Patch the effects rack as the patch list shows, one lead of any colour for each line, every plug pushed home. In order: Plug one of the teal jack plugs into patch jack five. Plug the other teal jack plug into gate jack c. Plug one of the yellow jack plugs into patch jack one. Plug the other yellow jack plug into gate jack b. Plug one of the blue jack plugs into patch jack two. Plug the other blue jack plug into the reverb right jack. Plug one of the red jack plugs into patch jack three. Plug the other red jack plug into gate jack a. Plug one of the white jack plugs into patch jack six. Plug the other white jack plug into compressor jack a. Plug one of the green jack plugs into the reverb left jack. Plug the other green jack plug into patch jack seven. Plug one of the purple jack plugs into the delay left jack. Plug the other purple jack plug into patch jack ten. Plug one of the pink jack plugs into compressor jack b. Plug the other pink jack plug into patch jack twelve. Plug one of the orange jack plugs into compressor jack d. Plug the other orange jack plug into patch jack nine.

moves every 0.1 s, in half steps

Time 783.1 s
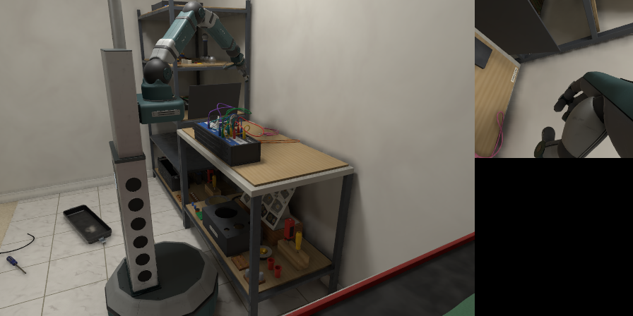C521 R519555724547588502502497600017t517524606i517569608m506544574e455468627

R503504497t500501500i500499500
R523532487498504500500t500502500i500498500
R545562473498508500500t500507498i501493497m500500497
R557578465498508500500t500502499i500497499m500500499
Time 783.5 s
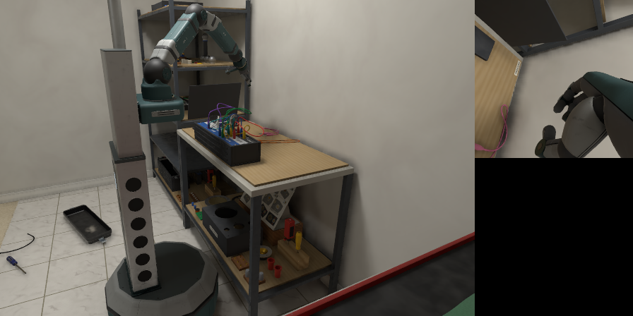C521 R525563720547588499506498600011t517528605i518565606m506544573e457471628

R559580464496508499500t501507498i501493498m500500498
R559580466496508501500t500498502i499502502m500500502
R558582470498510502500t500498502
R555584475498510502500
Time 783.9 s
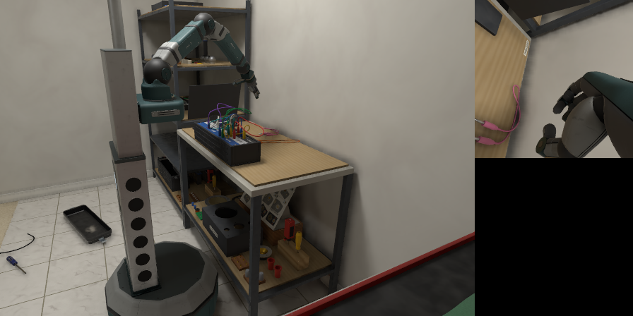C521 R536580714546588494512500599012t517528606i517566608m506543574e466480631

R551586480498510502500t500498500i500502500
R550588488499510504500
R546590494499510504500
R544588497499508504500
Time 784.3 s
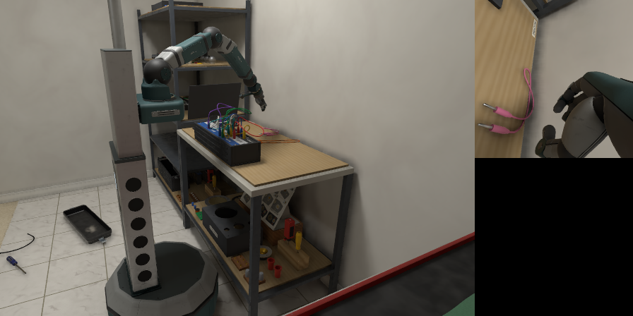C521 R546598712543590490519502598013t517527606i517567608m506543574e474494634

R537588498499508504500
R527586498
R516586499500504502500
R508580500
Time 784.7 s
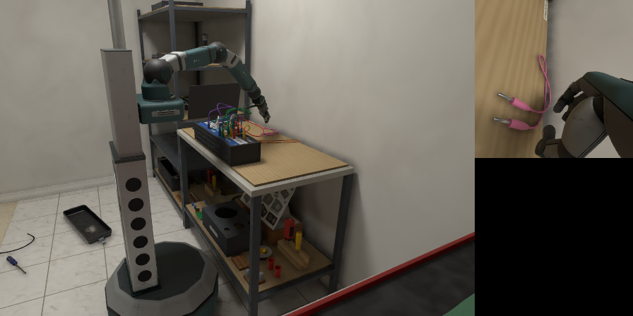C521 R551616711540591488522503597013t517527606i517567608m506543574e479510637

R502570500
R500542500
R498516500
hold
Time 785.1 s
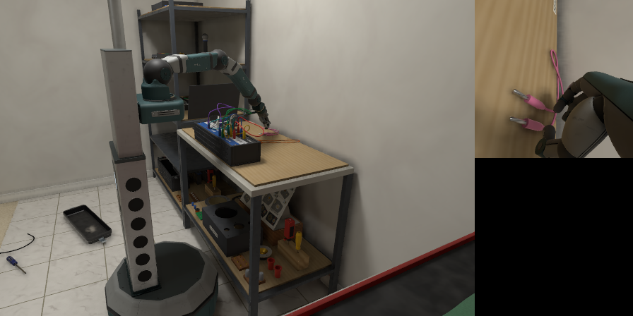C521 R551624711540591488522503597013t517527606i518567608m506543574e480519638

hold
hold
hold
R517518498506500493500t500501500i500499500
R532536495509502488500t500504499i500496499m500500498
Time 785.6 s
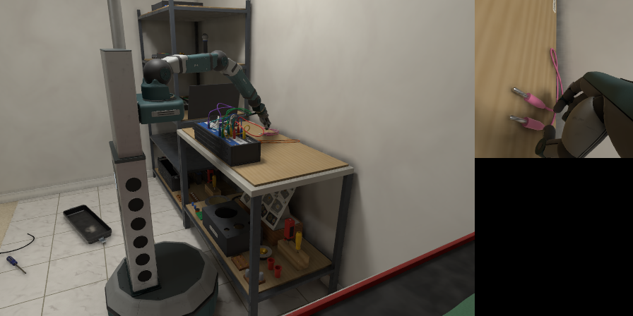C521 R552624711542590489522501597013t517527606i518567608m506543574e480520638

R530548494508502490500t500502500i500498500m500500499
R515544495t500504499i500496499m500500498
R504532493t500499501i500501501m500500501
R500520490500500498500
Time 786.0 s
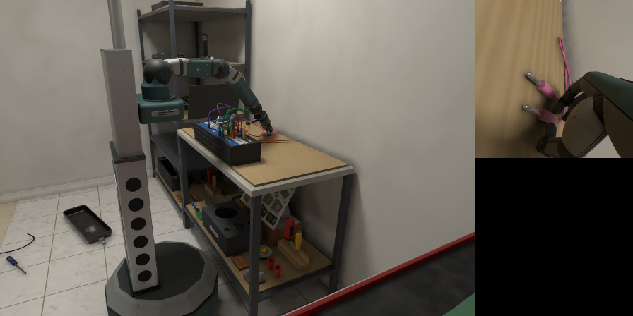C521 R556633710546588492523497597009t517530606i518564607m506543573e482529637

R498514489
R498514491i500501500
hold
Rt500499500
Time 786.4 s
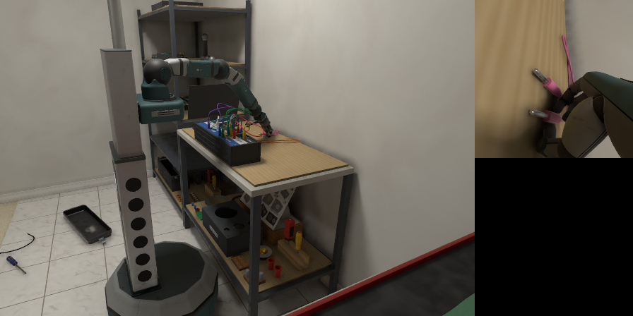C521 R556635709547588492523496597011t517529606i518566608m506543574e482530637

R500504500
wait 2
Rt501498501
hold
Rt501503501i500496500
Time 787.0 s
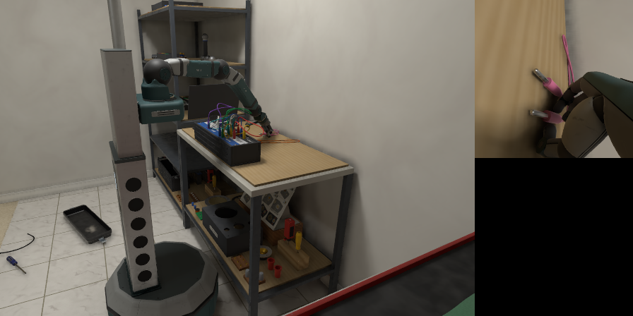C521 R556635709547588492523496597011t517529606i518566607m506543574e482530637

Ri500495500
hold
Rt501500500i500499500
Rt500501499i500499499m500500499
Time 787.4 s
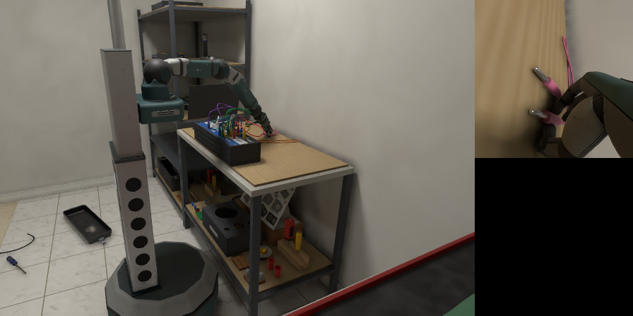C521 R556635709547588492523497597009t517530606i518563608m506543574e482530637

Rt501503498i501497498m500500497
Rt501504498i501496498
Rt501504499i501495499m500500497
Rm500500497
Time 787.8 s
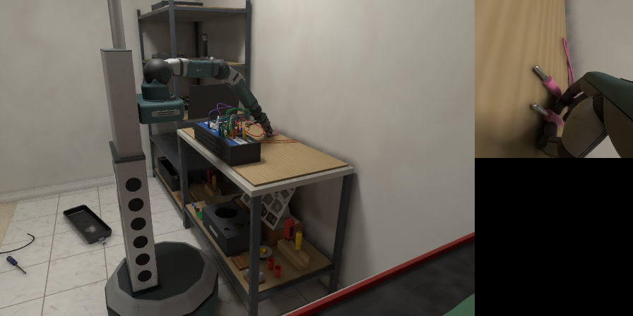C521 R556635709547588492523496597006t517532605i518561606m506543571e482530637

Rt500503500m500500497
Rt500504500i500496499m500500497
Rm500500497
R500500498t501505499i501494498m500500497
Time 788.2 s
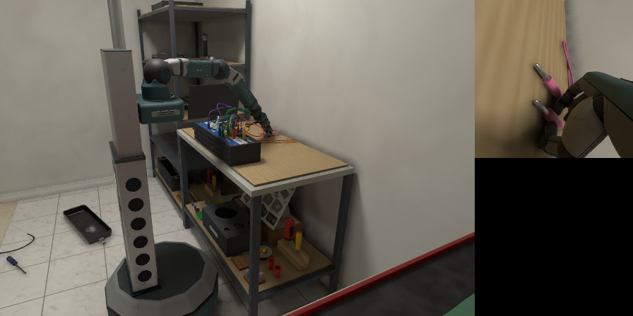C521 R556635709547588492523496597004t517533605i518560607m506544567e482530637

R500494498t501505498m500500497
R500484498t501506498i501493497m500500497
R502476500t501504498i501495498m500501498
R500472500t500502500i500497499
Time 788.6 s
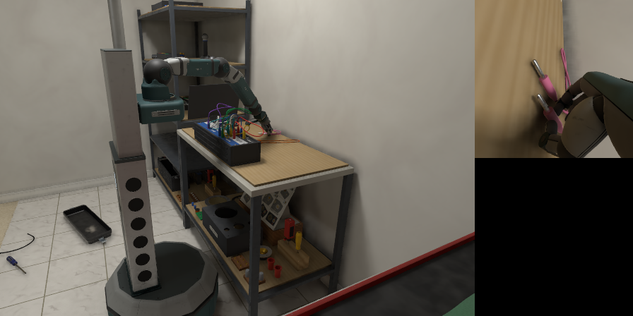C521 R556633709547588492523497597002t518534605i518559607m506544564e482527637

R500468500
R500470500m500500501
R502480500
R500494498
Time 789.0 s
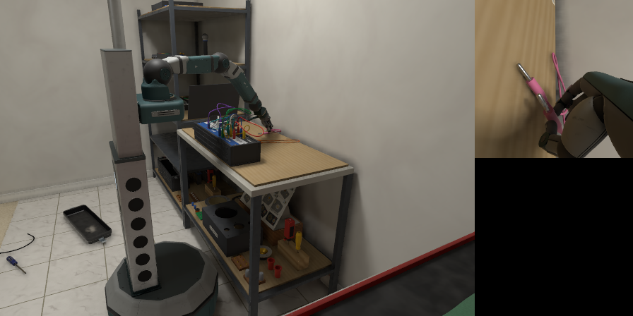C521 R556627709547588492523497597003t518534606i518559608m506544564e482522637

hold
hold
hold
R492470500
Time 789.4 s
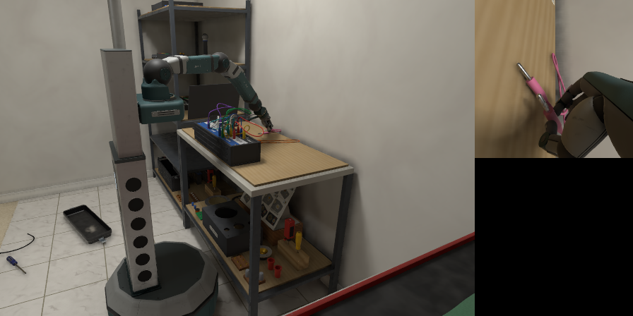C521 R556627709547588492523497597003t518534606i518559608m506544564e482522637

R482440500500498500500
R475420503m500500501
R473420502500498500500
R468416507500496500500i501496498m500501500
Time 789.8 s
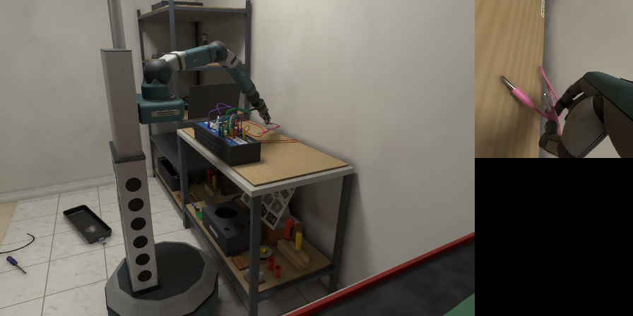C521 R552613709547588493522496598003t518534606i518559608m506544565e479507636

R462414514500494500500i500497498m500500499
R454414523500492500500i501497498
R451418528500492502500
R448418532498490502500
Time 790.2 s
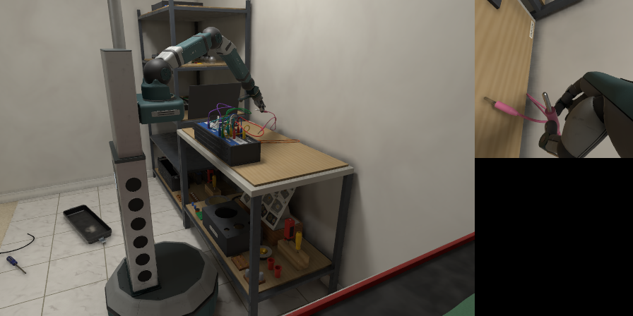C521 R544598713547588496517496598003t518534606i518559608m506544564e473493635

R448418534500490500500m500500501
R441420534500490500500
R437424535500490502500
R429428536500488502500
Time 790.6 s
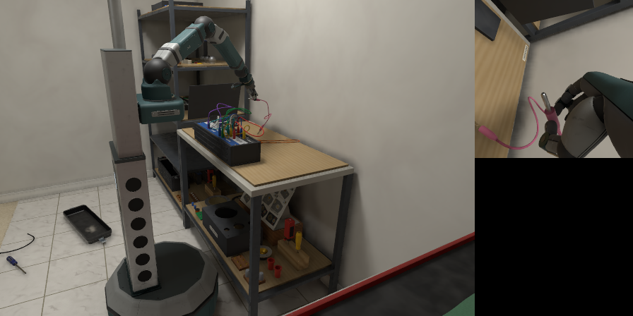C521 R531580720547588499509496600003t518534606i519559608m506544565e464482633

R423434536500486500500
R416442537500486500500
R412448538500484500500
R408456537500484500500
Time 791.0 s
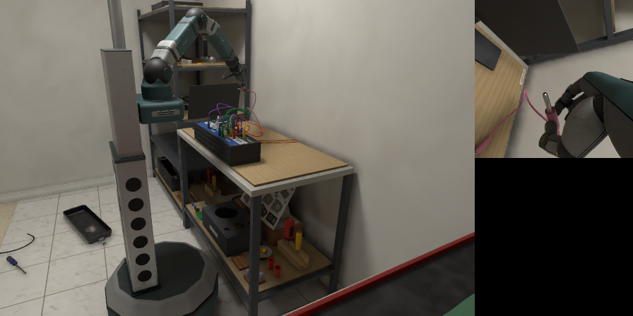C521 R515567728547588504499496600003t518534606i519559608m506544565e455474632

R404460537500484500500
R402462536500484502500
R402462538500484502500
R402464536500484500500
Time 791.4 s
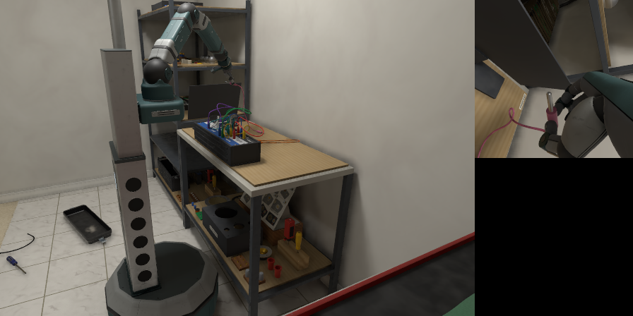C521 R495559735546588509488496599003t518534606i519559607m506544565e447469632

R409466533500484500500
R440478522500490500500
R475490511
R495498503
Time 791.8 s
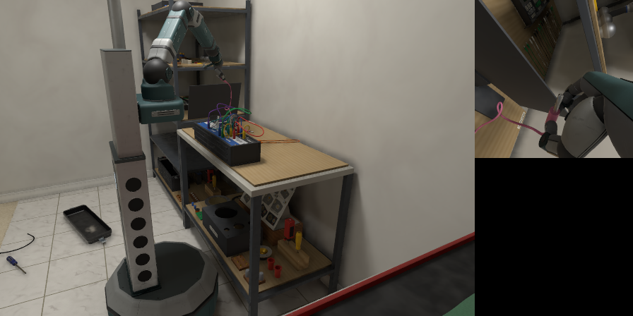C521 R483554740546588513480496598003t518534606i519559607m506544565e442467632

hold
R498500500500500500500
hold
hold
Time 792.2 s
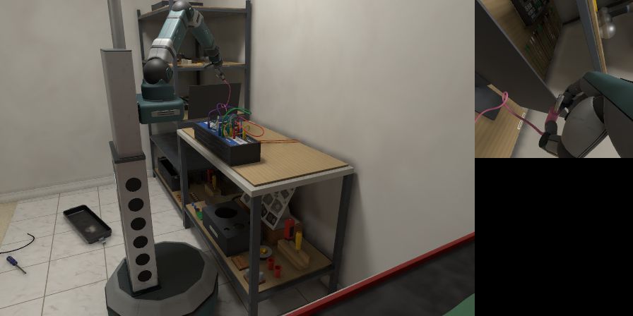C521 R482555740545588513480496598003t518534606i519559607m506544565e442467632

hold
hold
hold
B497500500
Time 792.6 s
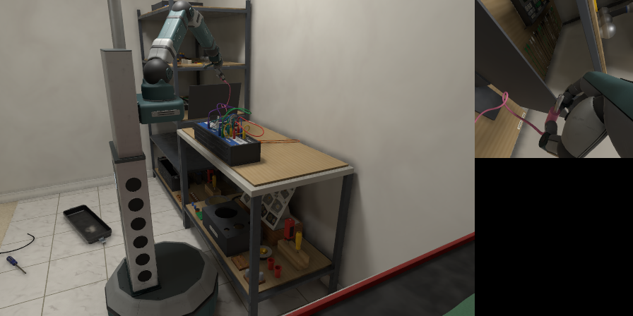C521 R482555740545588513480496598003t518534606i519559607m506544565e442467632

B486500500
Rt501502499i500498499 B469500500
B454500500
B446500500
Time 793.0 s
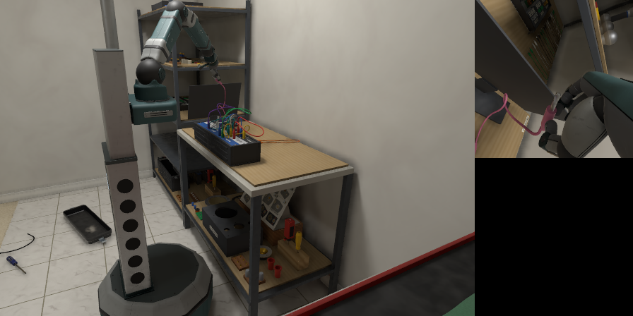C521 R473555736545588512480496598001t518535606i519558607m506544565e432467627

Rt500502499i500498499 B444500500
Rt500503499i500497499 B450500500
Rt499503501i500497501m500499509 B461500500
Ri500497502 B478500500
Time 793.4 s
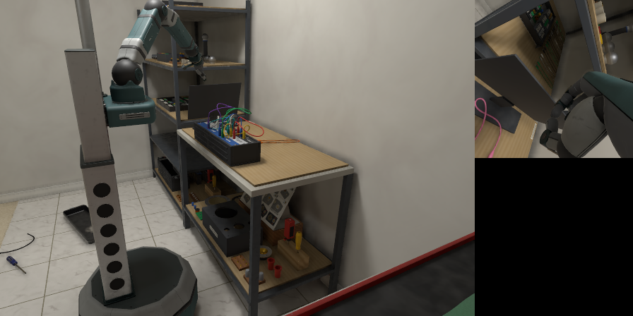C521 R454554727546588513480496598000t518538605i519555606m506544566e414467618

Rt499502502i500497502
Rt500503501i500496501
Rt500504500 B500500500
Rt500500499i500499499
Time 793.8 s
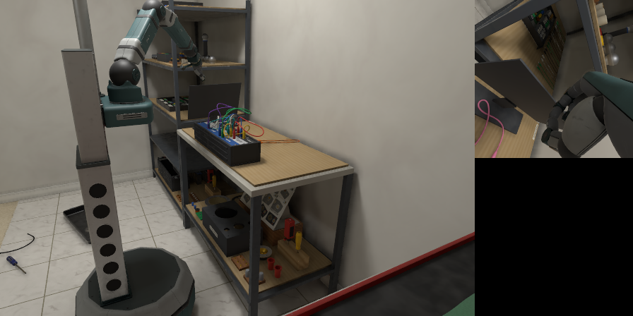C521 R453555726545588512480496598000t517540607i519553609m506543574e412467618

Rt501503498i501496497m500500499
Rt501505497i501494496m500500497
hold
Rm500500497
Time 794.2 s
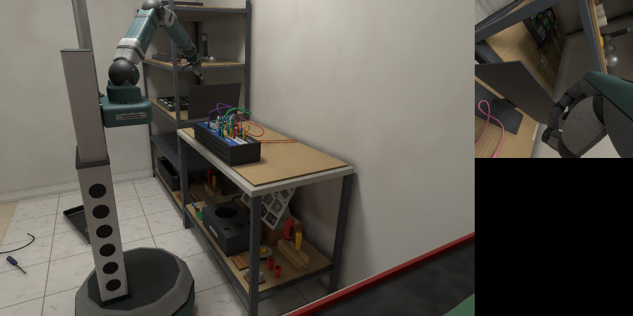C521 R453555726545588513480496598000t518540606i519551607m507543571e412467617

Rm500500497
Rt501504498i501496498m500500497
Rm500500497
Ri501497498m500500497
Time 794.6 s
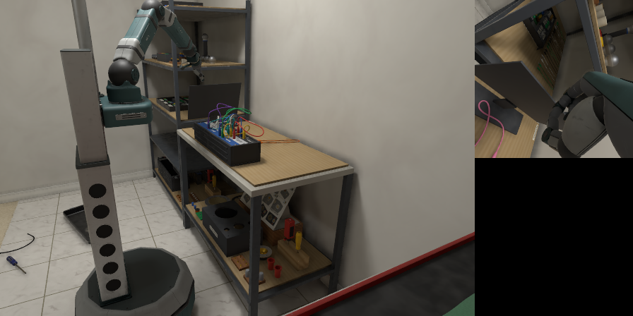C521 R452555726545588513480496598000t518540606i520551607m507543568e412467617

Rm500500497
Rt500503498m500500497
hold
Ri500498498m500501498
Rt500503498
Rt500501498i500500499m500501498 B501500500
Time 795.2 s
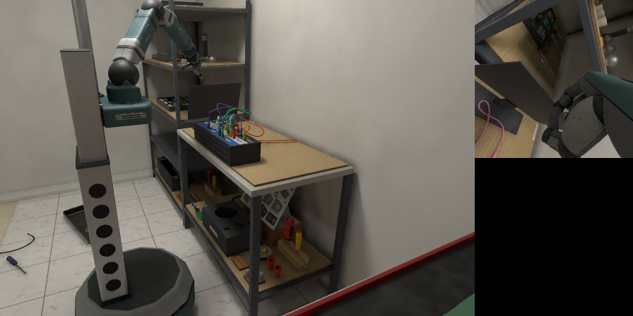C521 R452555726545588513480496598000t518541606i520551607m507544563e412467617

Rt500499499m500500501 B510500500
Rm500500503 B525500500
Rm500500504 B541500500
Rt500501500m500500503 B549500500
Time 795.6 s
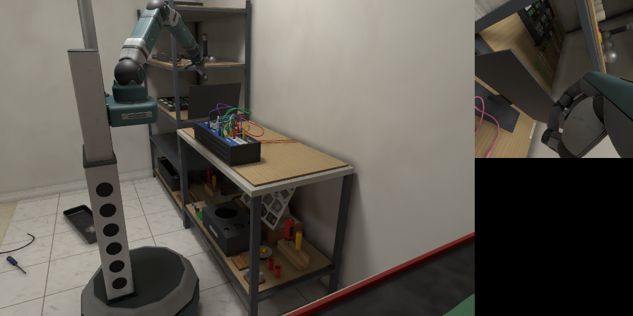C521 R460554729546588513480496598000t517539605i520552607m507544565e420467621

Rt501504499i501497499m500500502 B550500499
Rt501506497i501495497m499500500 B540500500
Rt501504498i501496498m500500497 B524500500
Rt500501500i499500500
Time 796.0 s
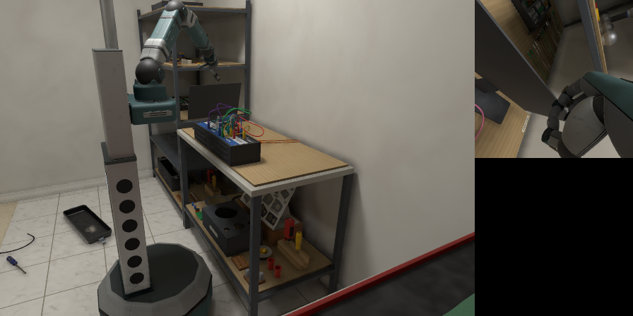C521 R476555737545588512480496598000t518540605i521551607m506544566e435467628

Rt500500501i499500500m500500499
Rt499500500m500500502
Rt500501500
Rm500500502
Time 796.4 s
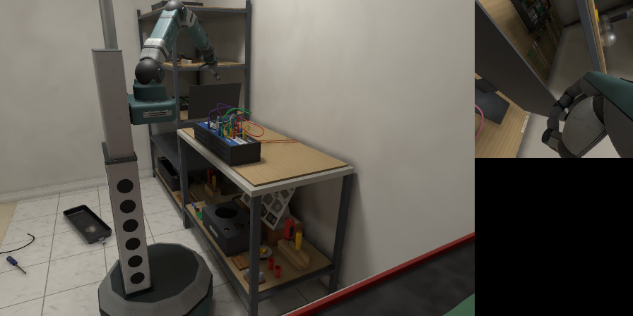C521 R475555737545588513480496598000t517540606i519552607m506544566e435467628

Rm500500502
hold
hold
Ri500498500
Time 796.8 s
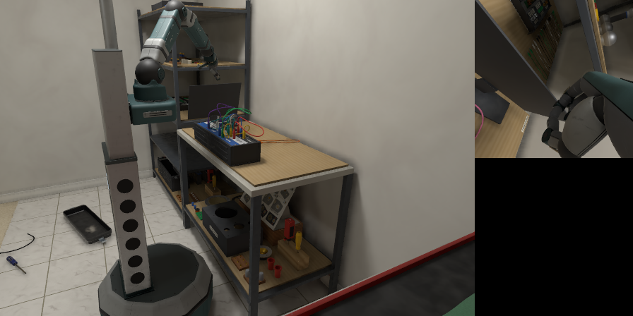C521 R475555737545588513480496598000t517540606i519552607m506544568e435467628

hold
R502506498500502502500
R515542499497514512500t500500499i500500499m500500502
R529582500495526523500t500499500i500503500m500499504
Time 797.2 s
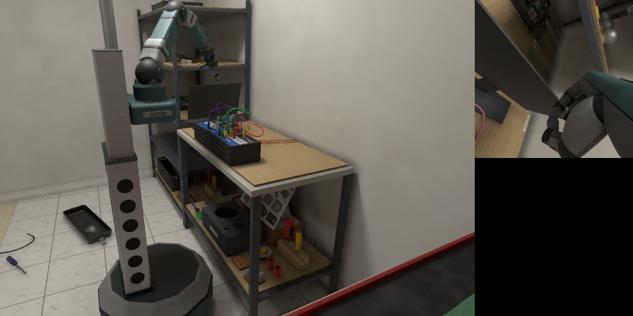C521 R476557736543590511484496599000t517540606i519552608m506544568e436469630

R537606500492532529500t500498500i499505500m500499504
R539610500492534529500t500498501m500499504
R535610499495530525500m500500502
R528610502496526520500m500500502
